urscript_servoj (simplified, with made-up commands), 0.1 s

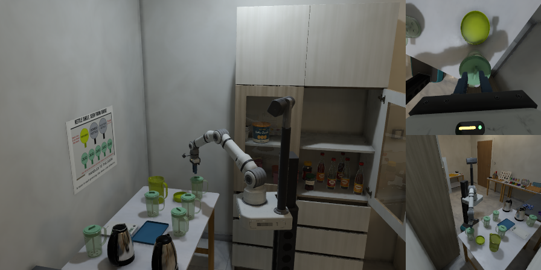R joints 56 56 64 0 61 104, 446 -573 236, -1 0 -100, 34 -94 -1, 26. Torso joints 600. Base. Camera 434 1971 1255, -2 -96 -27, -100 2 -1
servoj([0.9750, 0.9800, 1.1137, -0.0083, 1.0583, 1.8217])
rq_move(194)
set_torso([0.600])
set_base([0.000, 0.000, 0.0000])

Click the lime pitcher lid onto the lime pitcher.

servoj([0.9592, 0.9821, 1.1027, -0.0052, 1.0740, 1.6613])
